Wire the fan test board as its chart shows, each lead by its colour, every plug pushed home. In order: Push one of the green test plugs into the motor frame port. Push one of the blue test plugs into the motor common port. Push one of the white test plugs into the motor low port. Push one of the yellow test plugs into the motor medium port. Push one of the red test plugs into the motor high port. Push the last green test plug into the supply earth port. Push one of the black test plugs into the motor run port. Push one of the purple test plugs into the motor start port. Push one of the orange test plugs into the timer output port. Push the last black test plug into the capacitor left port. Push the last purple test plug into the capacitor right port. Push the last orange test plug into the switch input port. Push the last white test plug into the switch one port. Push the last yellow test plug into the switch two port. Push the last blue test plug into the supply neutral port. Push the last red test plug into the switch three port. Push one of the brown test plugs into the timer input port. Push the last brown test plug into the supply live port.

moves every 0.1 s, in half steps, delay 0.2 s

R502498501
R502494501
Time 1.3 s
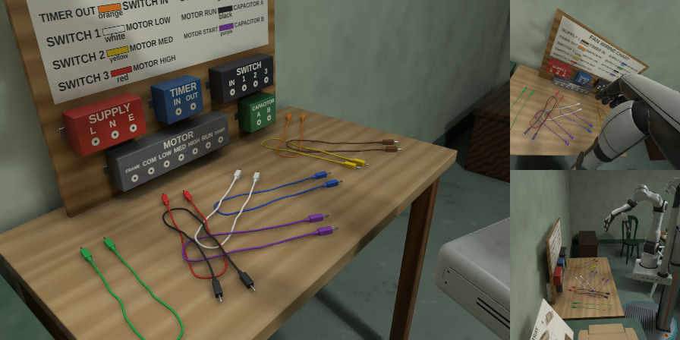C530 R517498381500600501455500590136t521485675i530648677m506649678r482650673l460647646e634466361

R502482501e500482500
R503464503e502464501
R503452503e500456500
R504450501e498458499
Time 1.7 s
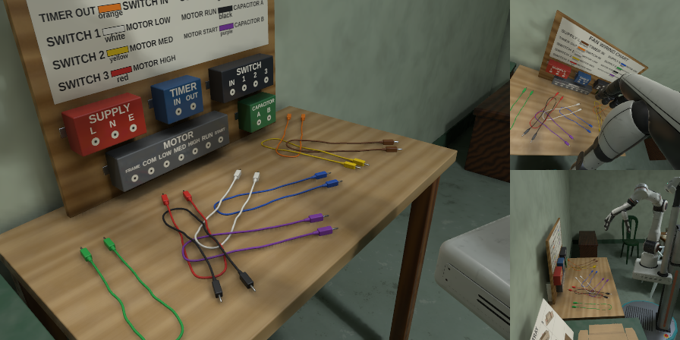C530 R517494381500600501455500590136t521485675i530648677m506649678r482650673l460647646e633462361

R502450501e498458499
R502456501e500458500
R502462501e502458501
R502472501e504460499
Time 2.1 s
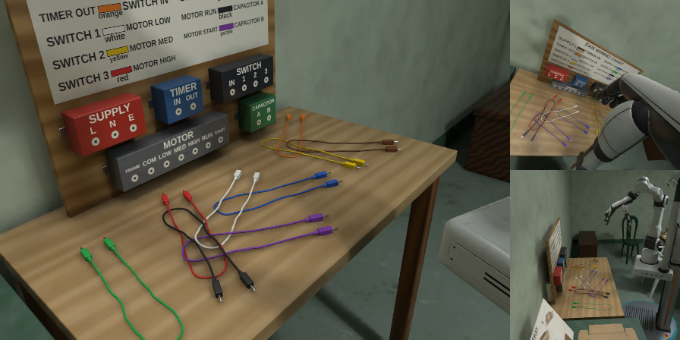C530 R517483381501600501455500590136t521485675i530648677m506649678r482650673l460647646e633453361

R502486501
hold
hold
hold
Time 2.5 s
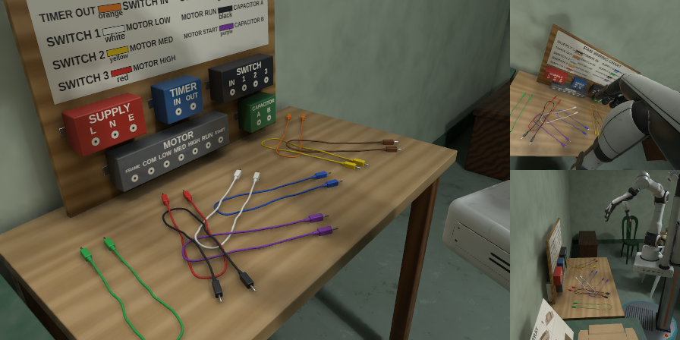C530 R517480381501600501455500590136t521485675i530648677m506649678r482650673l460647646e634448361

hold
B500501500
B499508500
B496520500
R498500499 B494534501
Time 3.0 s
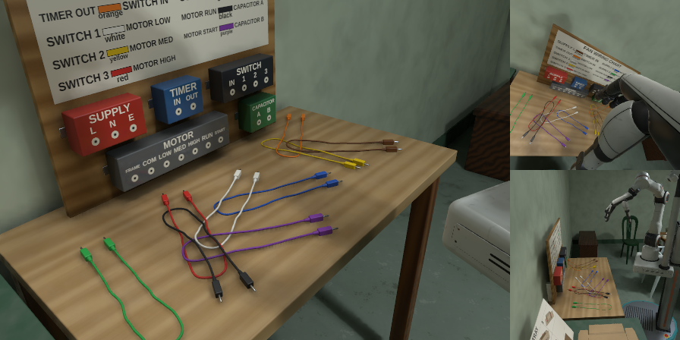C530 R516480381500600500455500590136t521485675i530648677m506649678r482650673l460647646e633448360

B492546501
B491555501
B490558501
B490558501
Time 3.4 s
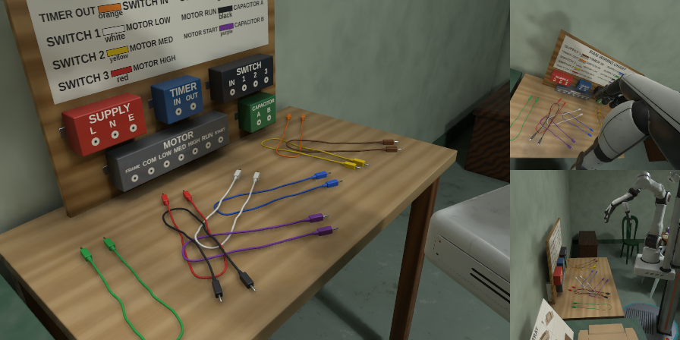C530 R501480369500600500455500589136t521485675i530648677m506649678r482650673l460647646e618448349

B490553500
B492545500
B494534500
B497520501
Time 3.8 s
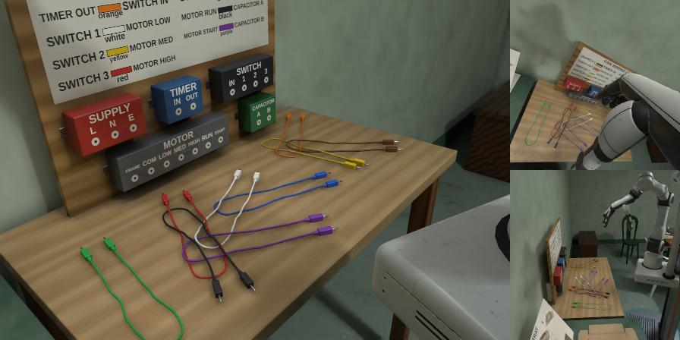C530 R483480356501600501455500589136t521485675i530648677m506649678r482650673l460647646e599448335

hold
hold
hold
hold
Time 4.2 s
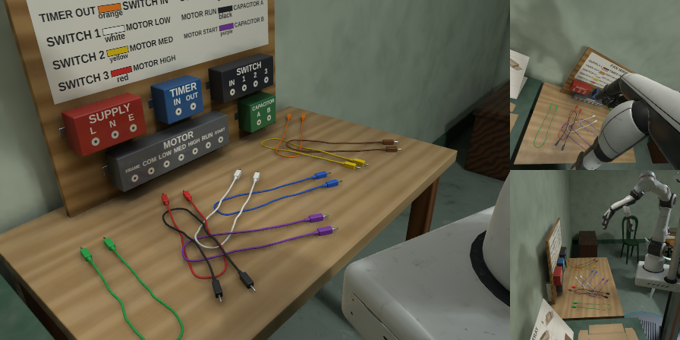C530 R478480352501600501455500589136t521484675i530648677m506649678r482650673l460647646e595448332

hold
hold
hold
hold
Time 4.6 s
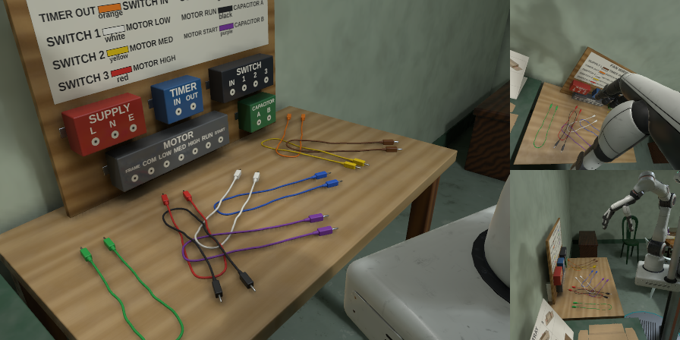C530 R477480352501600501455500589136t521484675i530648677m506649678r482650673l460647646e594448332

Ri499500500m500495500
Ri496500500m500466495r500478502l501493503
Ri494500500m501428470r500439488l503462509
Ri493500499m502429443r503414448l509419487
Rm503458441r503437427l509420448
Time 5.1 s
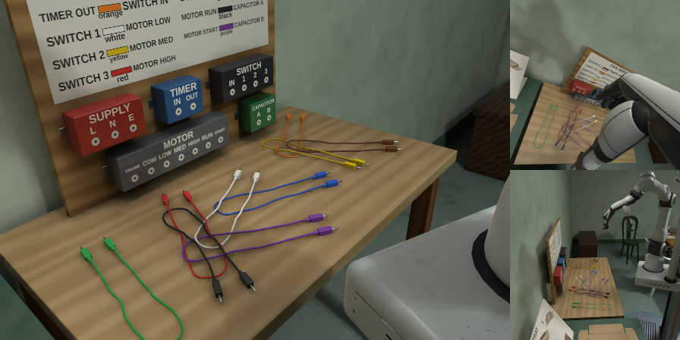C530 R477480352501600501455500589122t521485675i526648677m506606669r482619673l461632652e594448332

Rm502485466l505456436
Rm501496489r501497478l501492460
Rm500498493l501501487
R501500503t500501500i499500500r501501494l501502493
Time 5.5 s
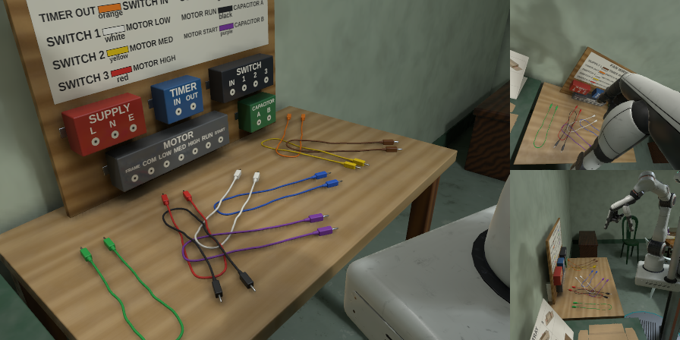C530 R477480352501600501455500589097t521484675i521643678m509562611r485556600l469554592e594448332

R499514510499504502500t500507501i500494500
R493534521501512503500t500512501i500490500r500501496l500501497
R486554533502518505500t500515501i501489500
R481566542502522505500t500513500i500489499
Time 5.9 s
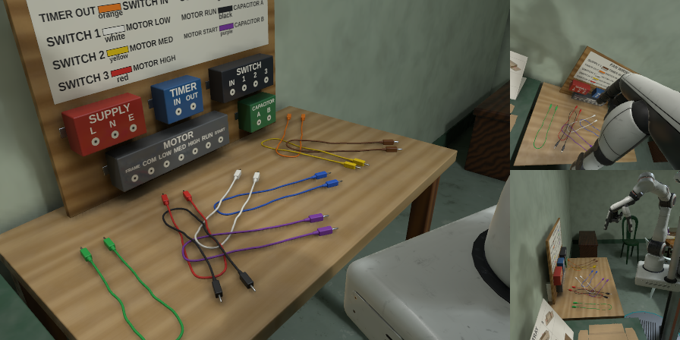C530 R476484354500600501459499591086t522492676i521636678m508562606r486557594l470556585e594448332

R479576548502526507500t500512500i500489500
R478586552504528508500t500513500i500488500
R479590554506528508500t500512500i500487498
R479590554506528508500t500511500i500488493
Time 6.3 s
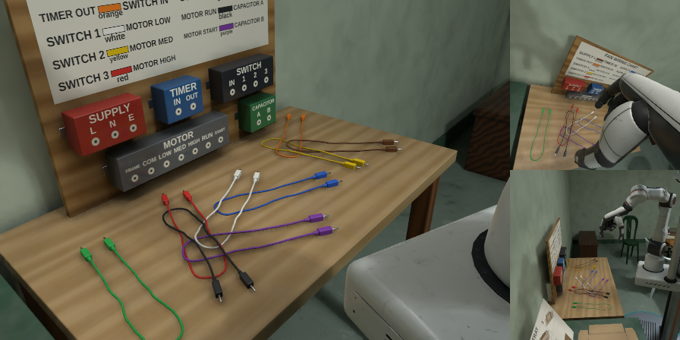C530 R471500364496600503476496597061t522509677i522621678m508562606r486557594l470556585e590447331

R481590555505530510500t500509496i501488484
R482590553505530510500t500509489i502489481
R484590554505528510500t501510482i502490487
R484588554505526510500t500505488i501490495
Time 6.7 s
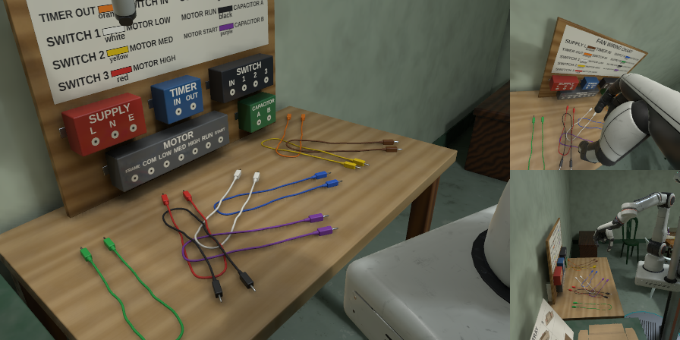C530 R466522377490599508500492600034t522526669i523601658m508562606r486557594l470556585e580447331

R483590555505526510500t500504490i500494499
R486590554505528510500t501508494i500495500
R486590552505528510500t502511496i501495500
R486590554504526512500t502510499
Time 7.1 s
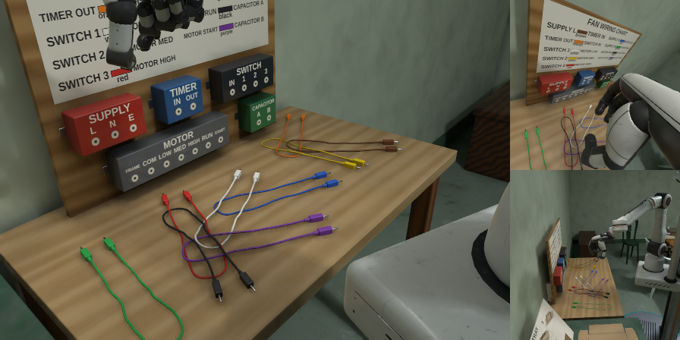C530 R462540387486598512518491598024t523532656i524594656m509562605r486557594l470556585e567447333

R486590554504526512500t501506500
R488592553504526512500t500501500
R489590551504524512500t500501500
R490592554504526512500t500502500
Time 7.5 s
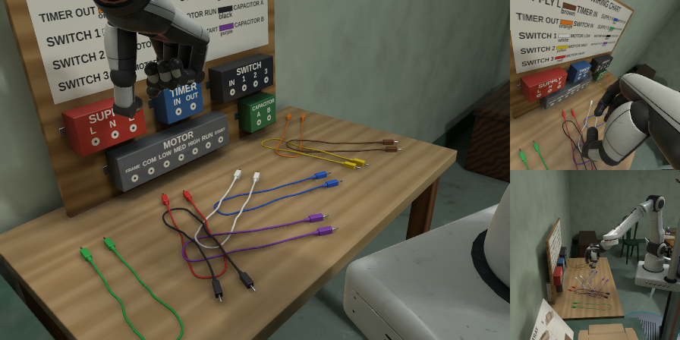C530 R458560399481597517538491592012t524542655i525590657m509561605r486557594l470556585e551451337

R490590554506526513500t500502499i500496499m500500499r500500499l501500499
R491590552506524513500t500501500i500499500m500501500
R491590552506524513500t500503499i500498499
R491590552504524512500t500501500i500501500m500500501
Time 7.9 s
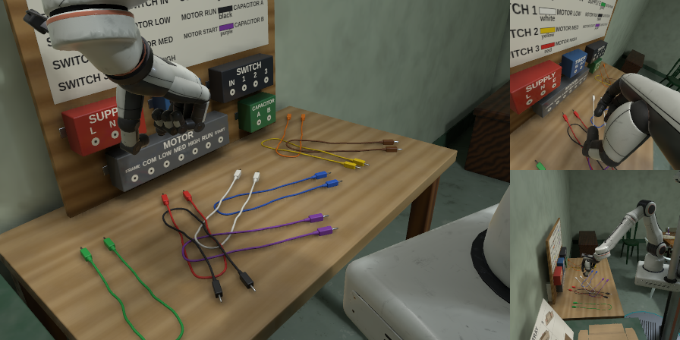C530 R455580411477594524555492583010t524544654i525588656m509562605r486557594l470556584e534459344

R493592551504524514500l500500501
R495592551506524515500
R494584547506522513500
R495574540504520512500
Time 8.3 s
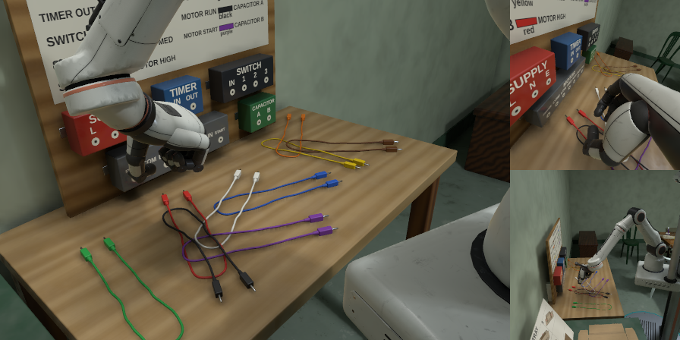C530 R453603424473591532571496570009t524545654i525589656m509562606r486557593l470556585e520472353

R497560533505516510500
R500544525504512508500
R499524515502506505500
hold
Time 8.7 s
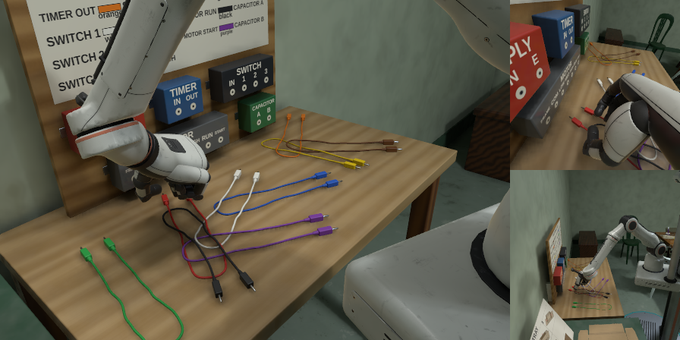C530 R451615431471588538579499562009t524545654i525589656m509562606r486557593l470556585e512483358

hold
hold
hold
hold
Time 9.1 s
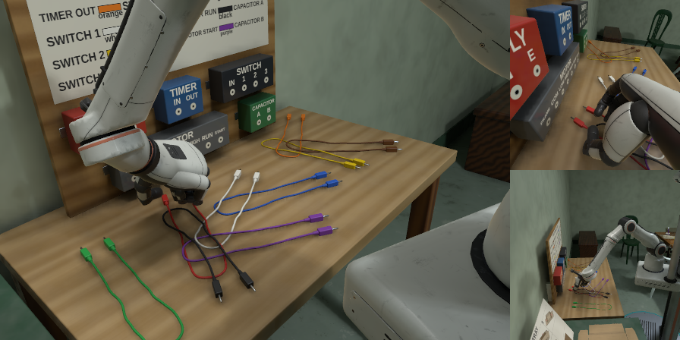C530 R451615431471588538579500562009t524545654i525589656m509562606r486557593l470556585e511484359

hold
R503496499
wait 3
R501510515500498500500
R498520531500496500500
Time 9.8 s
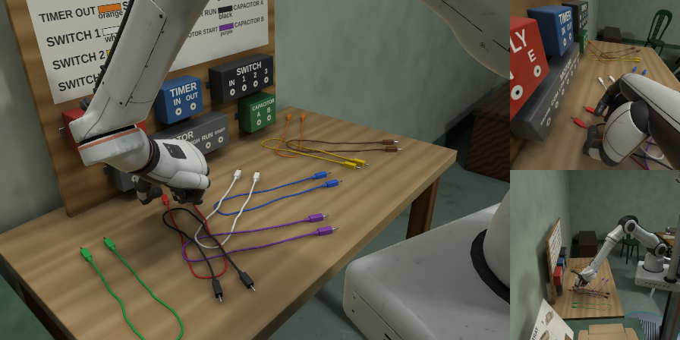C530 R451615431471588538579500562009t524545654i525589656m509562606r486557593l470556585e511484359

R492528535
R488530530
R489530519
R492526510
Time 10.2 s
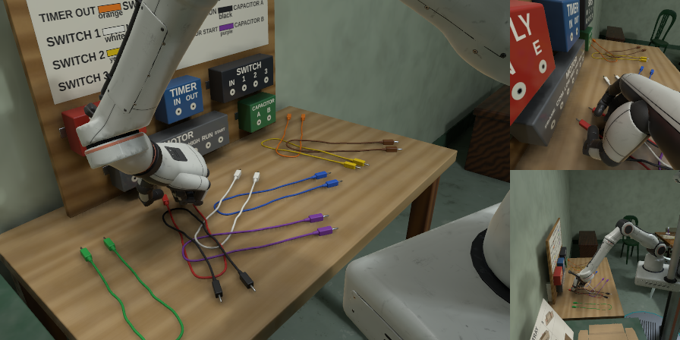C530 R449621438470588537578500563009t524545654i525589656m509562606r486557593l470556585e509490363

R495516502
R496506499
R496504494
R494504492i499500501
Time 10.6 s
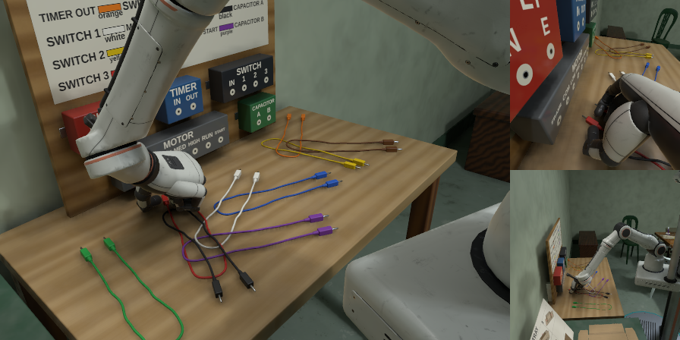C530 R447625439471588538578499563009t524545654i525589656m509562606r486557593l470556585e507494364

R496510494i499499501
R499516496
R501518496i499498500
R503520497
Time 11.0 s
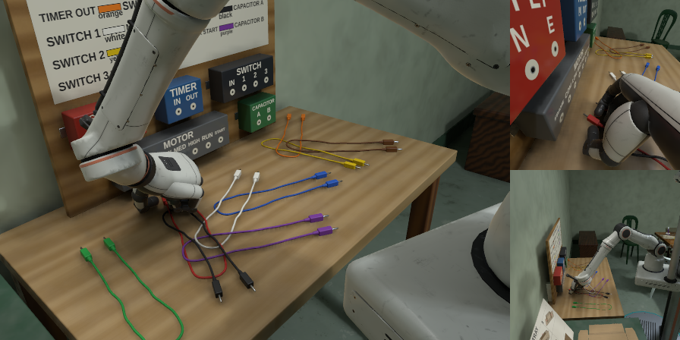C530 R446625439471588538578498563010t524545654i525590657m509562606r486557593l470556585e506495364

hold
hold
R503510499t500502500i500497500
R502504501t500504500i500496500
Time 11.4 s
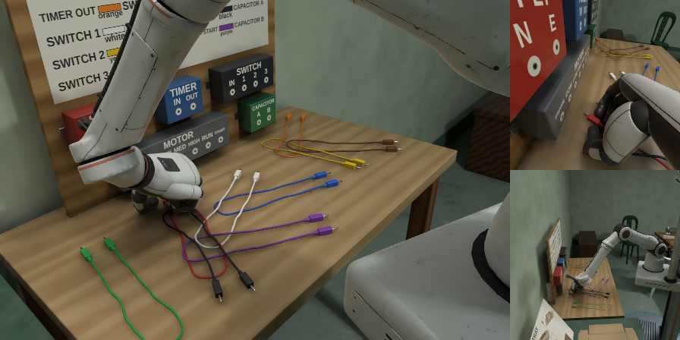C530 R446625439472588539578497563009t524545654i525589656m509561606r486557593l470556585e505495363

R502502501t500504500i500496500
Rt500503500i500496501
Rt500502500i500496501
Rt500503500i500496500
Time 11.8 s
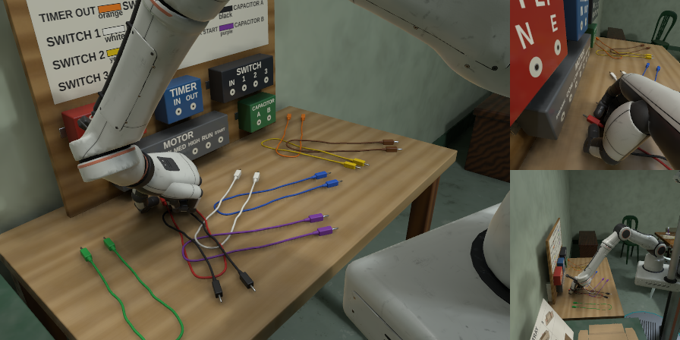C530 R446625439471588538578498563003t525549654i525585656m509561605r486557593l470556585e506495364

Rt500503500i501495500
Rt500504500i501495500
Rt500502498i500497498m500501500l500500499
Rt501510494i501491494m500500496r500501497l500500497
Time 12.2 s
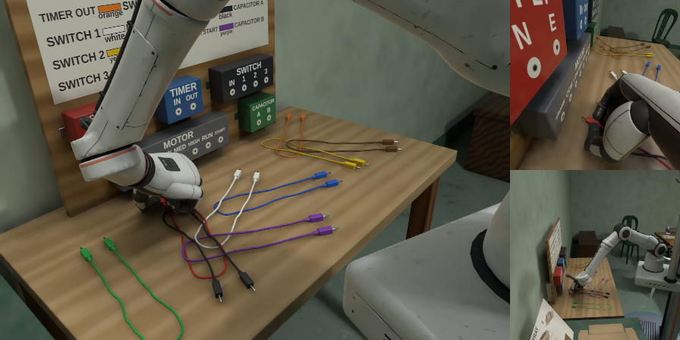C530 R446625439470588538578499563000t525551655i526580657m509561605r486557593l470556585e506495364

Rt502518490i503484489m500499495r500500496l501500496
Rt502514493i503487493m500500495r500500496l501501496
R503496499t501510495i502491495m500500495r500500496l501501496
R503490499t501508496i501493496m500500496r500500496l501501497
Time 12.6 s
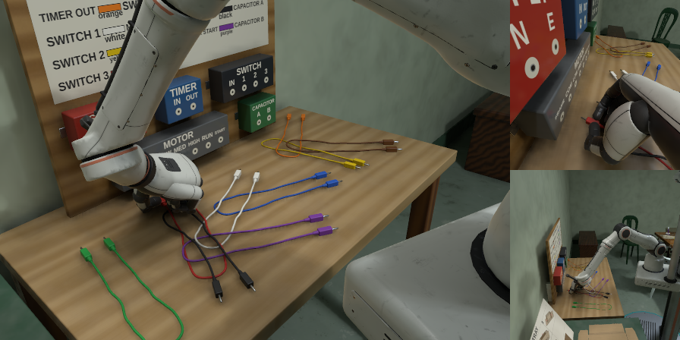C530 R446625439470588537578500563000t525552654i527579656m509561600r486557589l470556580e506495364

R500482500m500500496r500501496l501501497
R500474500m500500496r500501496l500501497
R503470499498498499500m500500496r499501496l500501497
R500474500493492502500m500500496r499501496l500501497
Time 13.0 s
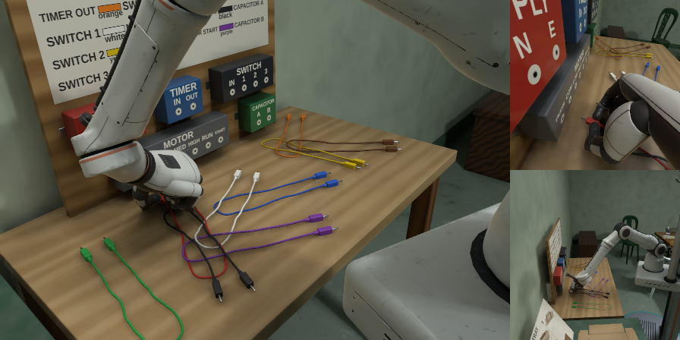C530 R446622439470588537578500563000t524552654i526580656m509562595r486558585l470558576e507493363

R497478501488486504500
R497478503484482505500t502509496i502492496m500502498r500502498l500501498
R496474501480476508500t502511495i502490494m500502498
R496472501480472510500t502513494i502488493r500502499
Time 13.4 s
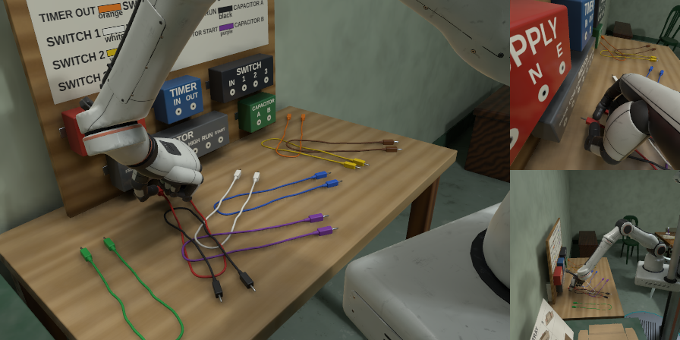C530 R445618438466590527571506570000t524552654i526580656m509562591r486559581l469559573e512486364

R498474499480472510500t502515493i502486492m500501499r499502499
R499476497480472510500t503517492i504484491
R499476496481470512500t503519490i504482489
R501478492483468513500
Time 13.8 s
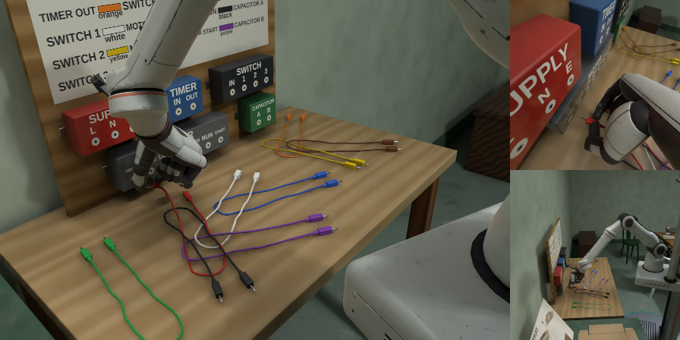C530 R443613437456590505555522580000t524552654i529579656m509564589r485561580l469559572e520478367

R501482490485468514500t504520490i498481489
R501486485488470517500i503480488
R504490482492470518500
R505494480497472516500
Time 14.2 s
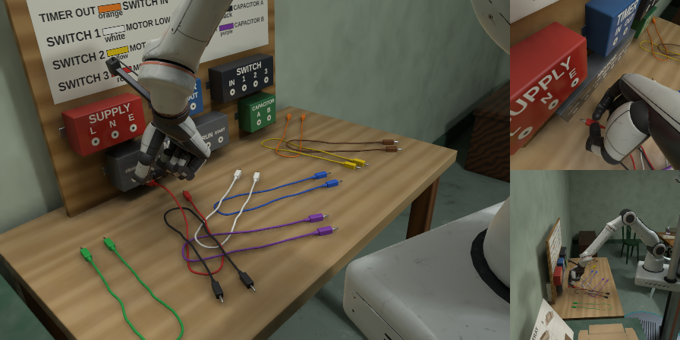C530 R442610432448583482529538588000t523552655i527579657m509564589r485561580l469559572e528473369

R503496480501476515500
R500498475504480512500t505522488
R500502470507482511500
R498504470507486509500
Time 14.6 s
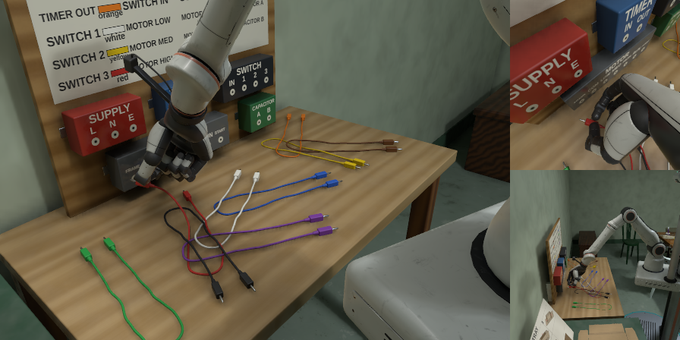C530 R442609428445579474512539591000t523552655i528579657m509564589r485561580l469559572e531471370

R499502478506492506500
R501500485508496503500
R501502484508496501500t505519490i502483490
R500502483508498501500t505515492i501487492m500501498r500501498l500501499
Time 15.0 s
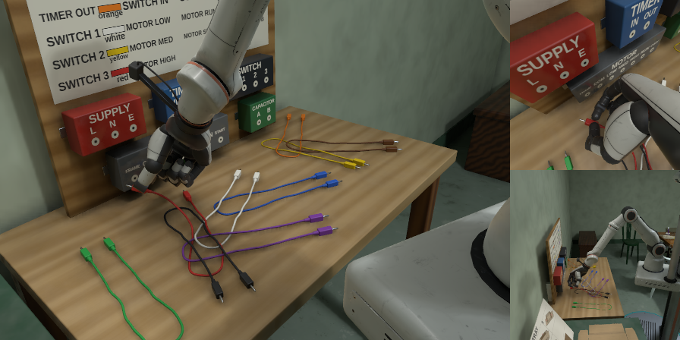C530 R441610424443578473503535594000t523552655i528579657m509564589r485561580l469559572e532470370

R496502480511498499500t505511494i501491495
R494506475515496499500t504511494i502492495m500500499l500500499
R493510472518498498500m500499501l501499500
R493516472521500495500t502513493i502490494r500500501
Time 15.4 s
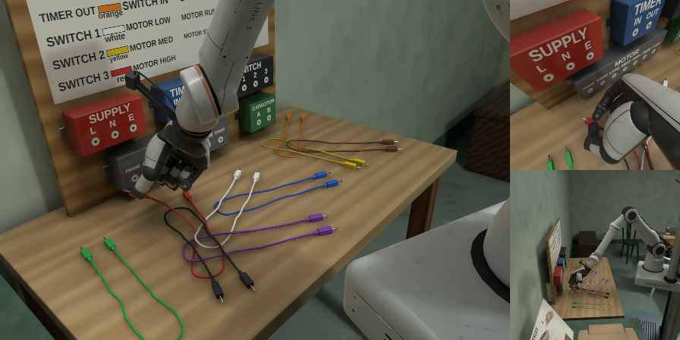C530 R440611419444579478499527596000t526551655i527579656m509565587r486562578l468560571e530470367

R490520473524502491500t502513494i501490495
R490526475523506489500
R490528480521510488500t502515492i502488493
R487524483518510489500t503517491i503486492
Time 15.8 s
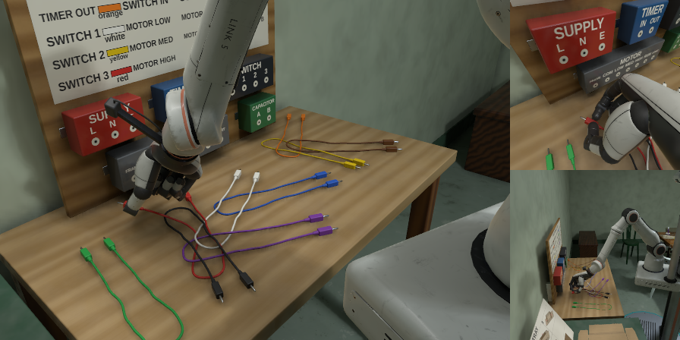C530 R437616415448585492501510599000t526552655i526579656m509564588r486561579l469559572e523473362

R489524488513508494500t503519490i503484491
R496526492506506496500t503521488i503482489
R501526498t503519489i504484491
R500520500t502516491i502487493r500500499
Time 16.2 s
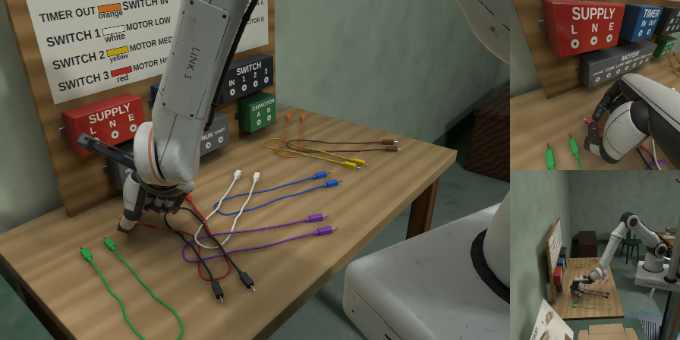C530 R435622413453588503508501600000t526552655i526579656m509564588r486562579l469559572e516478359

R502514501t501511494i497491494m500501499
R503506499t500508497i496493496m500501500
R503506497t501510496i501490495m500500501
Rt502512495i502488494r499500500
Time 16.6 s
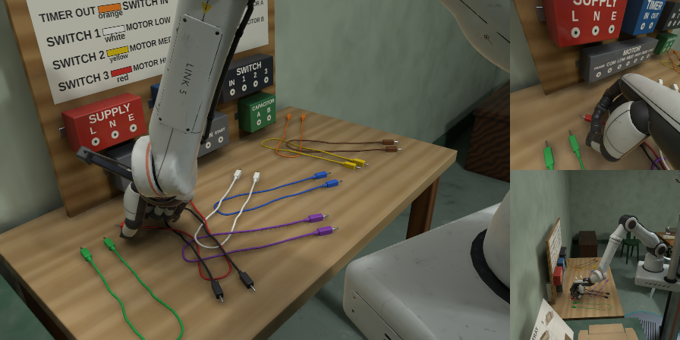C530 R435625413453588504508500600000t525558651i527574654m509565588r486561579l469559571e514480359

Rt500499503i499500503m500497517r500496515l501496513
Rt501500503
Rl501498510
R504504499t501493501i499510501
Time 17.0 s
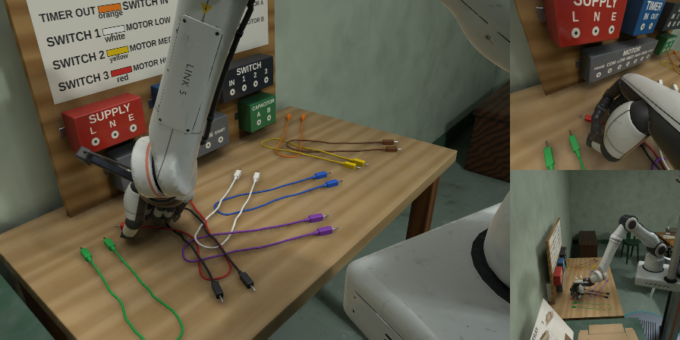C530 R435624413453588504508500600000t523557654i527574655m509561602r486557591l469555582e514480359

R505494498t501488500i498518501
R504480499i497521501
R502468501t500493500i498514501
R506466502499502502500i500501500
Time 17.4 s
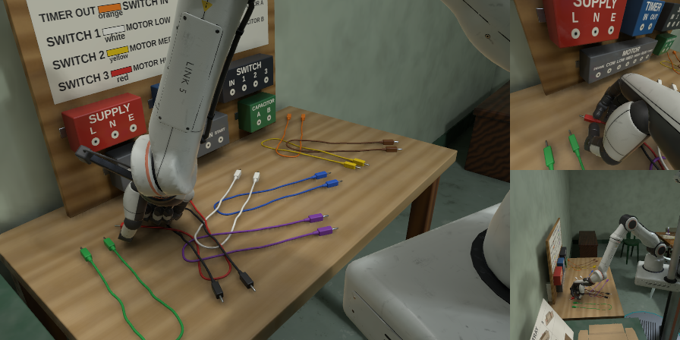C530 R435623413453588504508500600008t525547654i525591656m509562605r486557594l470555585e515479358

R514466507501512503500i501495500
R521466513501520503500i501494500
R526464517501526503500i500497500
R529470521501532503500
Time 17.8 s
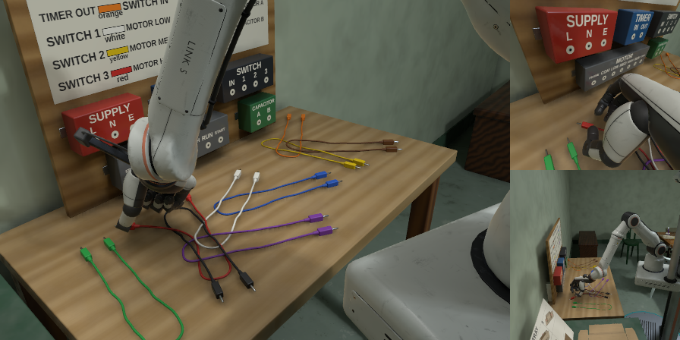C530 R437616415452587508516500599011t524544654i525590656m509562605r486557594l470555585e519475357

R531480521502536501500
R533490522500536500500
R533500520500536500500
R531502519501536498500
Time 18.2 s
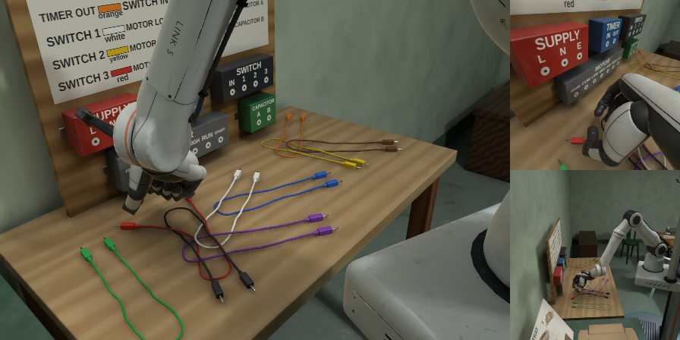C530 R444611421454586520540500592011t524544654i525590656m509562605r486557594l470555585e519473355

R530500519501536498500
R531498519500534500500
R533496522498536499500
R531494521499536497500
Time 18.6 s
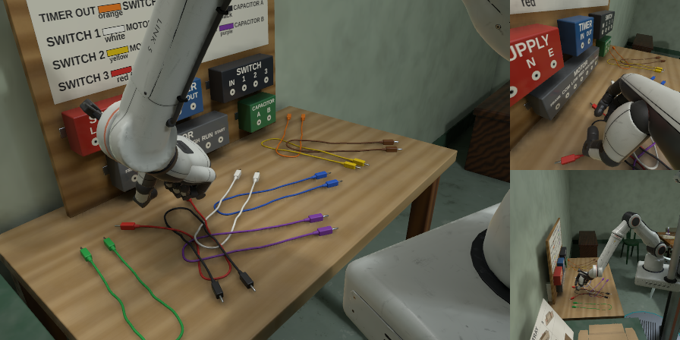C530 R451611426461586533565500576011t524544654i525590656m509562605r486557594l470555585e517476356

R529496521499536497500
R530504519499534497500
R526512515498530499500
R521518512498526499500
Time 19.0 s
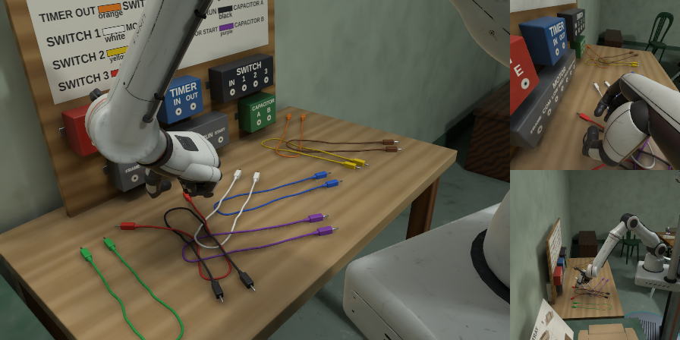C530 R457611431471587540580500559011t524544654i525590656m509562605r486557594l470555585e515479358

R518518510498520499500
R513514506501512498500
R508504503500506500500
hold
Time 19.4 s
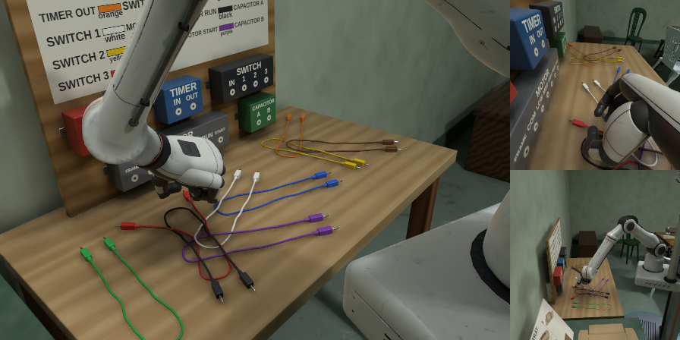C530 R461615434477587543589500546011t524544654i525590656m509562605r486557594l470555585e512484361

R500496500500500500500
hold
hold
R497506516500498500500
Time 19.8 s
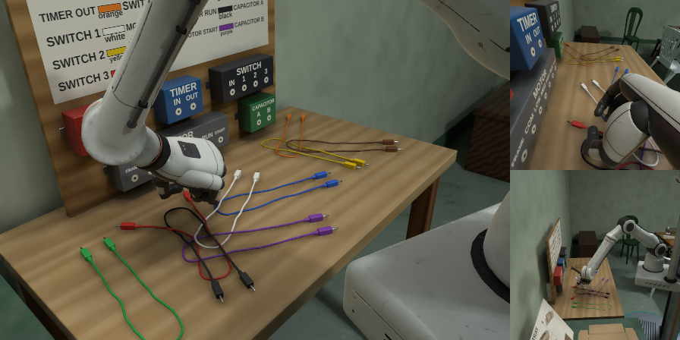C530 R461615434478588543589500546011t524544654i525590656m509562605r486557594l470555585e512484361

R491514533500496500500
R489524537
R493528533
R496530524
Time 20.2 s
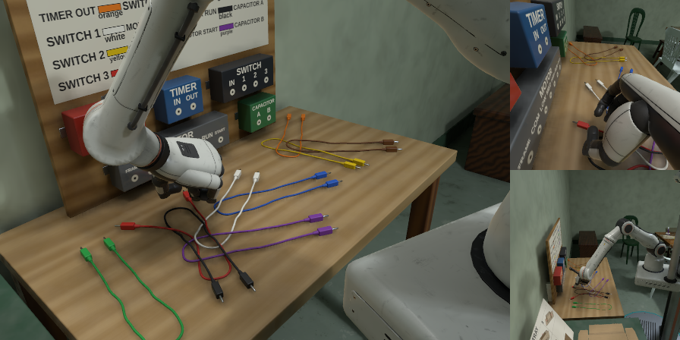C530 R459618439478588542588500547011t524544654i525590656m509562605r486557594l470555585e510488364

R499528515
R501524504
R502518501
R502510501
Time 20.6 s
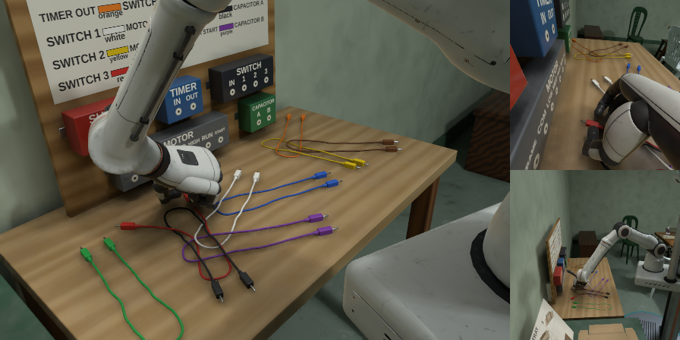C530 R458625443478588542588500547011t524544654i525590656m509562605r486557594l470555585e508494367

R502506501
hold
Ri500499500
Rt500502499i500496499m500500498r500500498l500500498
